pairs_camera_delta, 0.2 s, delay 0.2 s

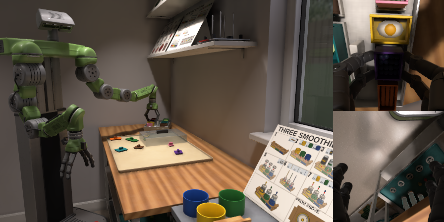R -401 266 1162, 1 99 16, 45 -15 88, 126, tips 18 -74 147, 18 74 147, -18 74 147, -18 -74 147. L -119 76 2114, -3 99 17, -99 -4 9, 41, tips 19 28 146, 18 -28 146, -18 -28 146, -18 28 146. Base. Camera 480, -1 -99 -16

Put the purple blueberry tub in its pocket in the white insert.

R: position x=+0 y=+0 z=+0 rotation rx=+0.0 ry=+0.0 rz=+0.0 thumb thumb_x=+0 thumb_y=+0 thumb_z=+0 index index_x=+0 index_y=+0 index_z=+0 middle middle_x=+0 middle_y=+0 middle_z=+0 ring ring_x=+0 ring_y=+0 ring_z=+0 | L: position x=+1 y=+1 z=+0 grip=-2 thumb thumb_x=+0 thumb_y=+1 thumb_z=+0 index index_x=+0 index_y=-1 index_z=+0 middle middle_x=+0 middle_y=-1 middle_z=+0 ring ring_x=+0 ring_y=+1 ring_z=+0 | base forward=+0 left=+0 turn_left=+0.0
